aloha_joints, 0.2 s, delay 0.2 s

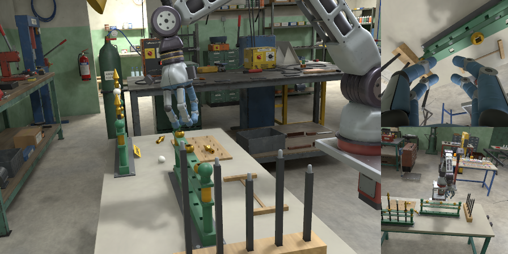R joints -2 32 84 9 71 118, 869 56 285, -12 14 -98, -50 -86 -6, 27, tips 18 -21 146, 18 22 146, -18 19 146, -18 -19 146. Torso joints 406. Base. Camera 1014 917 505, -17 -95 -26, -98 19 -5
[-0.032, 0.567, 1.461, 0.156, 1.234, 2.065, 0.21, 0.018, -0.021, 0.146, 0.018, 0.022, 0.146, -0.018, 0.019, 0.146, -0.018, -0.019, 0.146, 0.406, 0.000, 0.000, 0.000]

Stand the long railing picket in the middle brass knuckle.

[-0.251, 0.582, 1.330, 0.083, 1.263, 2.030, 0.22, 0.019, -0.022, 0.146, 0.018, 0.022, 0.146, -0.018, 0.021, 0.147, -0.018, -0.021, 0.147, 0.406, 0.000, 0.000, 0.000]
